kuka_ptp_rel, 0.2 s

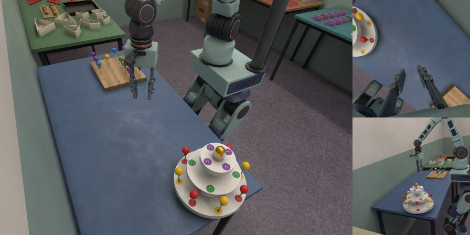R joints -22 13 -13 123 4 44 -51, 413 66 215, 2 0 -100, 84 -54 2, 40. Torso joints 381. Base. Camera 648 637 701, -40 -59 -70, -86 51 7

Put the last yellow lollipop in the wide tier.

PTP_REL {A1 5.83, A2 0.00, A3 -1.61, A4 1.61, A5 0.89, A6 -1.57, A7 -8.12}
